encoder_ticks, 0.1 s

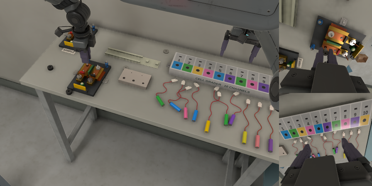R joints -9 2 -14 102 -4 -93 19, 367 -154 185, 0 0 -100, 0 -100 0, 94. L joints -7 56 -36 88 -45 -33 3, 253 420 76, 0 1 -100, -99 -17 0, 16. Torso joints 751. Base. Camera -435 -39 819, 61 20 -77, 33 -94 2
1947,2072,1883,3213,2002,986,2260,94,1972,2683,1640,3045,1536,1676,2083,16,751,0,0,2048

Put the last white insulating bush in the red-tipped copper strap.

1947,2072,1884,3213,2002,986,2260,94,1976,2673,1635,3024,1547,1686,2066,13,751,0,0,2048
